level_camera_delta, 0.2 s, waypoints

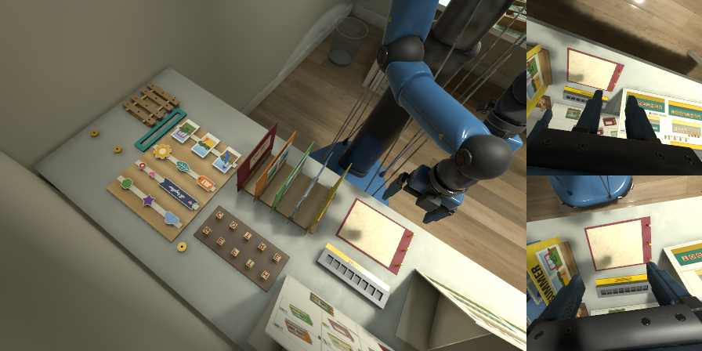R 391 579 232, 0 100 0, 84 0 -55, 94. L 521 544 310, -12 94 -33, 90 -4 -43, 36. Base. Camera 788, 7 89 46, 100 -8 0

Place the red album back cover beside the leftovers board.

R499500501500500500500 L499500501500500500500 B503533496
